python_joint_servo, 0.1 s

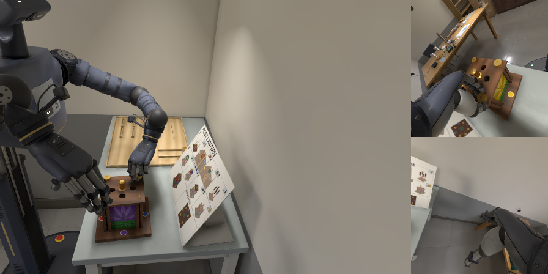R joints 94 95 -62 126 82 -90 45, 399 -421 417, 0 0 -100, 97 -26 0, 96, tips 15 -12 123, 21 106 124, 4 106 125, -13 107 122, -28 104 102. L joints 63 21 -72 96 91 -73 -45, 426 -44 171, -1 1 -100, 37 93 0, 19, tips 15 -28 124, 24 -62 126, 6 -62 126, -10 -40 66, -21 -39 59. Torso joints 763. Base. Camera 615 -836 817, 5 87 -50, 99 1 11
right.servo_j([1.649, 1.655, -1.090, 2.204, 1.434, -1.571, 0.778])
right.gripper.move(0.096)
right.move_thumb(0.015, -0.012, 0.123)
right.move_index(0.021, 0.106, 0.124)
right.move_middle(0.004, 0.106, 0.125)
right.move_ring(-0.013, 0.107, 0.122)
right.move_little(-0.028, 0.104, 0.102)
left.servo_j([1.091, 0.370, -1.256, 1.676, 1.586, -1.268, -0.782])
left.gripper.move(0.019)
left.move_thumb(0.015, -0.028, 0.124)
left.move_index(0.024, -0.062, 0.126)
left.move_middle(0.006, -0.062, 0.126)
left.move_ring(-0.010, -0.040, 0.066)
left.move_little(-0.021, -0.039, 0.059)
torso.move(0.763)
base.move(0.000, 0.000, 0.000)

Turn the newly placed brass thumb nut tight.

left.servo_j([1.091, 0.371, -1.256, 1.677, 1.585, -1.268, -0.782])
left.gripper.move(0.002)
left.move_thumb(0.018, -0.059, 0.112)
left.move_index(0.021, -0.049, 0.120)
left.move_middle(0.005, -0.049, 0.119)
left.move_ring(-0.010, -0.040, 0.063)
left.move_little(-0.021, -0.039, 0.057)
